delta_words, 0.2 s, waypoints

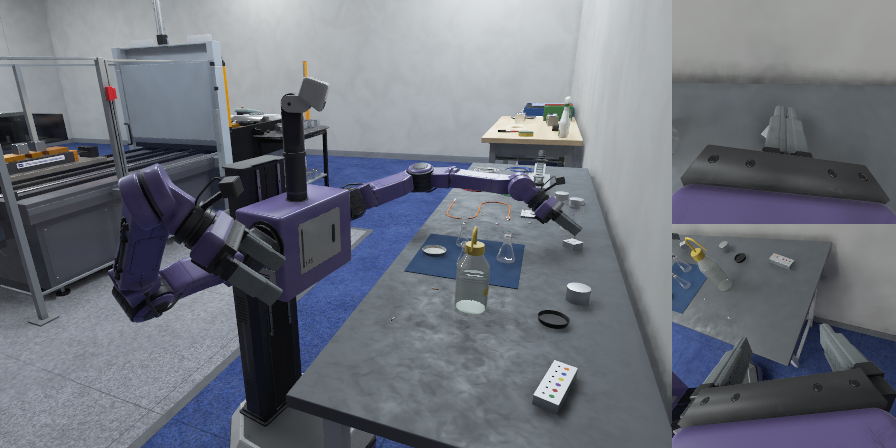R -106 295 615, 75 65 7, 6 4 -100, 94. L 718 484 1276, 67 54 -51, -61 0 -80, 4. Base. Camera 544, -1 33 94, 100 3 0

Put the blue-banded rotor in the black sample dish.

R right 0 L left 23 up 12 near 49 cw 4 open 2 B500500500
